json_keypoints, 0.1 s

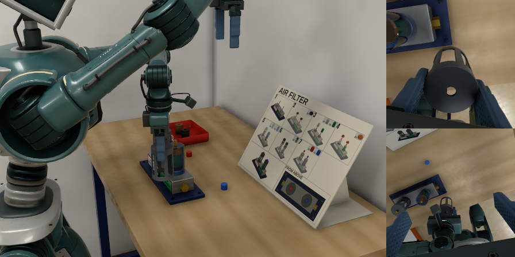R 480 -27 477, 0 0 -100, 0 -100 0, 110. L 317 32 170, 1 0 -100, -19 -98 0, 59. Base. Camera 156 -1096 674, 20 91 -36, 98 -22 -1
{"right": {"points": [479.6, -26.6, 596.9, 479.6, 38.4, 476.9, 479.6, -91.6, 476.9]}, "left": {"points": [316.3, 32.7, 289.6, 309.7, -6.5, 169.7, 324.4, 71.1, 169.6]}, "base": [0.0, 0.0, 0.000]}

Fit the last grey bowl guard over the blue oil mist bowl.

{"right": {"points": [479.4, -26.7, 597.3, 479.4, 38.3, 477.3, 479.4, -91.7, 477.3]}, "left": {"points": [336.5, 66.2, 336.6, 330.6, 32.4, 216.6, 343.4, 100.2, 216.7]}, "base": [-0.1, -0.1, 0.000]}
